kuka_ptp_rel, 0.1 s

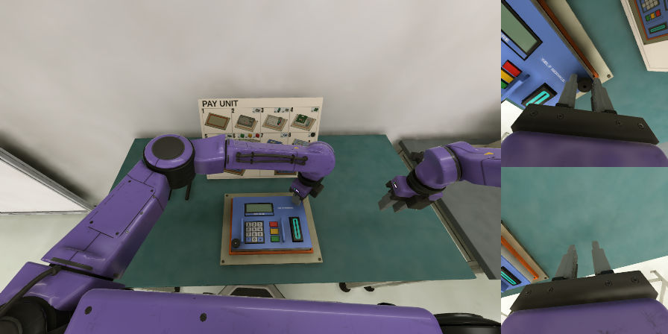R joints 170 39 -17 124 116 51 6, 380 -400 116, 0 0 -100, -10 -100 0, 30. L joints 88 -8 80 75 -60 -96 -21, 422 -148 64, 0 0 -100, 73 -69 0, 29. Torso joints 788. Base. Camera 123 3 634, 59 3 -81, 5 -100 0

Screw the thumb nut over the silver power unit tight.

R: PTP_REL {A1 -0.11, A2 0.03, A3 0.01, A4 -0.03, A5 -0.03, A6 -0.08, A7 0.05}
L: PTP_REL {A1 1.38, A2 -0.48, A3 -1.63, A4 -0.17, A5 1.22, A6 1.77, A7 10.87}
